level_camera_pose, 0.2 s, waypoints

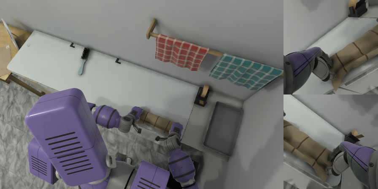R 103 1150 196, 0 100 0, 40 0 92, 22, tips 15 28 124, 21 65 126, 4 66 126, -12 66 121. L -114 1149 291, 0 100 1, -40 1 -92, 23, tips 15 -28 125, 21 -66 125, 4 -66 125, -13 -66 122. Base. Camera 1965, -8 93 36, 100 8 0
R526787299500600500540500592022t500500500i500500500m500500500r500500500 L471787323500600501460501408023t500500500i500500500m500500500r500500500 B500500500

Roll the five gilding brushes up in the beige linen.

R526788299500600500540500592023i500501500m500499499 L471788323500600501460501408023i500500501m500501500r500499500
